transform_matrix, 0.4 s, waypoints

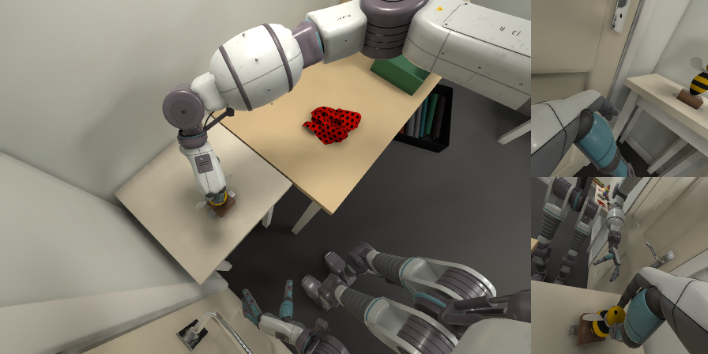R 556 233 957, 6 12 -99, -92 40 -1, 18, tips 21 30 153, 23 83 155, 9 55 79. L 252 295 741, 66 -40 -64, -49 -87 4, 119, tips 21 14 152, 30 -130 154, 6 -130 154. Base. Camera 308 281 1611, 26 -26 -93, -67 -74 2
right matrix: -0.398 -0.915 0.059 0.556 -0.908 0.402 0.118 0.233 -0.132 -0.006 -0.991 0.957; gripper: 0.018; thumb: 0.021 0.030 0.153; index: 0.023 0.083 0.155; middle: 0.009 0.055 0.079
left matrix: 0.575 -0.489 0.656 0.252 -0.289 -0.872 -0.396 0.295 0.765 0.037 -0.642 0.741; gripper: 0.119; thumb: 0.021 0.014 0.152; index: 0.030 -0.130 0.154; middle: 0.006 -0.130 0.154
base: 0.000 0.000 0.000

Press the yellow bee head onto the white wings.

right matrix: -0.398 -0.915 0.061 0.556 -0.908 0.402 0.117 0.233 -0.132 -0.009 -0.991 0.960; gripper: 0.004; thumb: 0.026 0.065 0.142; index: 0.029 0.050 0.142
left matrix: 0.575 -0.489 0.656 0.252 -0.290 -0.872 -0.395 0.295 0.765 0.037 -0.643 0.741
